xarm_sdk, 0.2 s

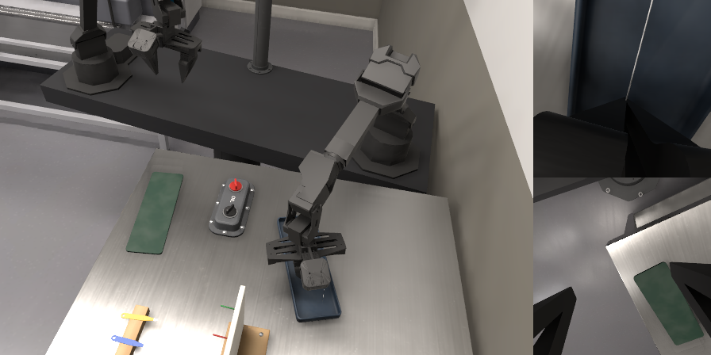R 288 -62 1084, 2 -6 -100, 2 100 -6, 66. L 558 369 873, 11 17 -98, -44 89 11, 0. Camera 1008 387 1634, -66 -18 -73, -32 94 6
right.set_servo_cartesian([287.5, -61.6, 1084.5, -176.5, 1.3, 179.0])
right.set_gripper_position(850)
left.set_servo_cartesian([558.5, 368.6, 872.7, 173.8, 9.9, -154.9])
left.set_gripper_position(0)

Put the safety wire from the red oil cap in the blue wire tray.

right.set_servo_cartesian([287.5, -61.7, 1084.3, -176.5, 1.3, 179.0])
left.set_servo_cartesian([558.8, 368.5, 872.8, 173.9, 10.1, -154.8])
left.set_gripper_position(161)
